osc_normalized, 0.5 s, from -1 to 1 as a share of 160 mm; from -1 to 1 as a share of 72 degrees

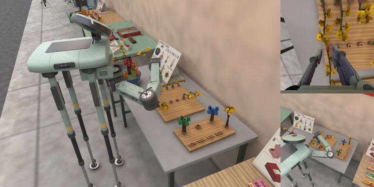R 511 58 147, -1 3 -100, 98 18 0, 30. Base. Camera 372 -1325 1070, 1 83 -56, 99 -7 -8

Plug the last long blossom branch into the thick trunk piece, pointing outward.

[0.019, -0.104, -0.194, 0.006, 0.003, 0.065, 0.50, 0.000, 0.000, 0.000]
